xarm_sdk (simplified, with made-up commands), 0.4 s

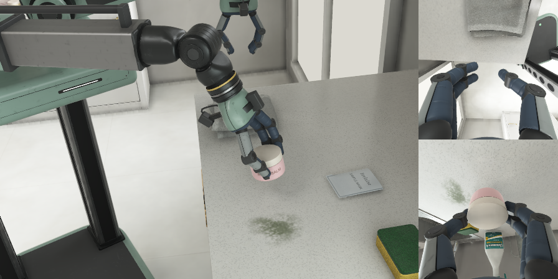R 638 351 86, 34 31 -89, -67 75 0, 52, tips 0 -37 145, 12 34 147, -12 30 146. L 261 537 130, 2 -1 -100, -43 -90 0, 36, tips 0 27 145, 12 -26 146, -12 -26 147. Camera 1273 -81 641, -75 37 -55, 49 86 -9
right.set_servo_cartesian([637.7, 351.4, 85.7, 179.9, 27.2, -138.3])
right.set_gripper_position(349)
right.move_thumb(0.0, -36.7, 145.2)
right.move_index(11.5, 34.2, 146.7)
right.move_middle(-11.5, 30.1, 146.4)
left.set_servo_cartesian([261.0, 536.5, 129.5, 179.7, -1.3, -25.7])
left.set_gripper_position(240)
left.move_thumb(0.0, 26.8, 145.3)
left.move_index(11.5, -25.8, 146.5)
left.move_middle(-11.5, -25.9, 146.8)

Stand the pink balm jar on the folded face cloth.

right.set_servo_cartesian([545.1, 387.9, 89.7, 180.0, 27.2, -130.4])
right.set_gripper_position(250)
right.move_thumb(0.0, -23.2, 142.6)
right.move_index(11.5, 22.0, 144.7)
right.move_middle(-11.5, 22.0, 144.6)
left.set_servo_cartesian([260.9, 536.5, 129.6, 179.7, -1.3, -25.7])
left.set_gripper_position(242)
left.move_thumb(0.0, 26.5, 145.7)
left.move_index(11.5, -25.4, 146.8)
left.move_middle(-11.5, -25.7, 146.5)
